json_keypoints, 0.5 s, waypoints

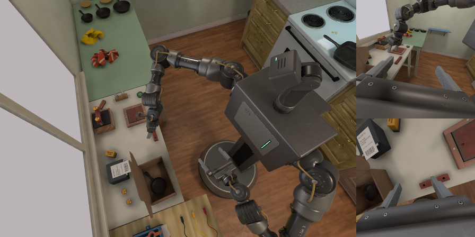R 526 -373 144, 41 3 -91, -34 -92 -18, 76. L 311 -21 318, 5 -97 -23, -99 -2 -13, 110. Base. Camera 531 128 1220, -18 -41 -90, -88 48 -4
{"right": {"points": [477.7, -377.1, 253.2, 542.7, -329.0, 152.3, 510.1, -417.8, 134.8]}, "left": {"points": [305.3, 95.9, 345.9, 246.7, -21.8, 309.5, 375.6, -19.4, 326.5]}, "base": [0.0, 0.0, 0.000]}

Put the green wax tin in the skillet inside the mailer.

{"right": {"points": [414.6, -554.9, 236.9, 489.7, -526.1, 135.7, 450.0, -613.3, 127.1]}, "left": {"points": [305.3, 96.0, 345.9, 246.8, -21.7, 309.5, 375.7, -19.3, 326.5]}}
